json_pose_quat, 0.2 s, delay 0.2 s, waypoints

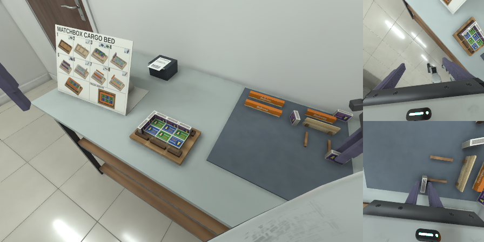R 210 -628 43, 0 0 -100, 61 -79 0, 27. L 492 239 307, 0 0 -100, 0 -100 0, 128. Base. Head -22 48. Camera 143 -30 530, 62 -25 -74, -37 -93 0
{"right": {"position": [0.210, -0.628, 0.043], "rotation": [0.002, -0.947, -0.321, 0.001], "gripper": 0.027}, "left": {"position": [0.492, 0.239, 0.307], "rotation": [0.001, 1.000, 0.001, 0.000], "gripper": 0.128}, "base": [0.000, 0.000, 0.000], "head": [-0.384, 0.839]}

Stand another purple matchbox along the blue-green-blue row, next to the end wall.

{"right": {"position": [0.210, -0.627, 0.038], "rotation": [0.000, -0.947, -0.321, 0.002], "gripper": 0.012}, "left": {"position": [0.491, 0.239, 0.307]}, "head": [-0.386, 0.840]}
